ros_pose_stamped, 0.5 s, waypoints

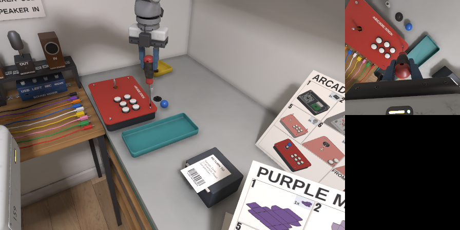R 581 254 228, 0 0 -100, 75 -66 0, 31. Base. Camera 319 -346 554, 40 66 -63, 88 -48 6
pose: {position: {x: 0.5809, y: 0.2540, z: 0.2280}, orientation: {x: -0.910, y: -0.414, z: -0.003, w: 0.000}}
gripper: {position: 0.0310}
base: {forward: 0.0000, left: 0.0000, turn_left: 0.000}

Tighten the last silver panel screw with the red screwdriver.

pose: {position: {x: 0.5794, y: 0.2524, z: 0.2286}, orientation: {x: -0.543, y: -0.840, z: -0.004, w: 0.000}}
gripper: {position: 0.0216}
base: {forward: -0.0002, left: 0.0000, turn_left: 0.000}
